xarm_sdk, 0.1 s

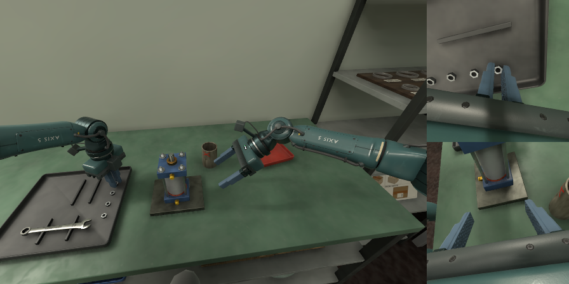R 492 -84 94, -1 77 -64, 100 0 -1, 85. L 564 263 19, -1 1 -100, 90 -43 -2, 13. Base. Camera 115 -11 500, 79 -10 -61, -13 -99 0
right.set_servo_cartesian([491.8, -84.0, 93.7, -179.1, -50.2, 89.5])
right.set_gripper_position(659)
left.set_servo_cartesian([564.0, 263.3, 18.8, -179.1, 0.0, 64.6])
left.set_gripper_position(97)
base.move(0.0, 0.0, 0.0)

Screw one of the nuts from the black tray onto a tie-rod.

left.set_servo_cartesian([565.0, 263.2, 37.8, -179.1, 0.0, 64.6])
left.set_gripper_position(72)
